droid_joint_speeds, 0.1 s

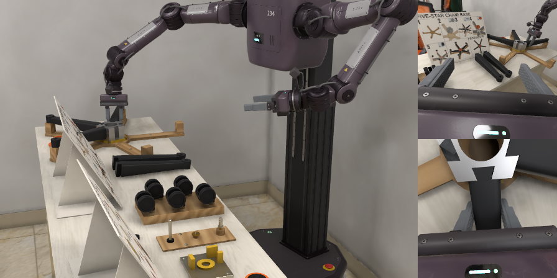R joints 85 60 -125 57 -46 27 -139, 509 -517 51, 11 17 -98, 83 -55 0, 41. L joints 6 108 -68 129 41 31 -116, 380 241 279, 61 -78 -15, -79 -61 -2, 110. Torso joints 756. Base. Camera 1484 1619 735, -53 -79 -31, -83 56 0

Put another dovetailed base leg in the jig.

[-0.03, -0.03, 0.00, -0.05, 0.01, 0.04, 0.01, 0.74, 0.00, 0.00, 0.00, 0.00, 0.00, 0.00, 0.00, 0.00, 0.001, 0.000, 0.000, 0.00]
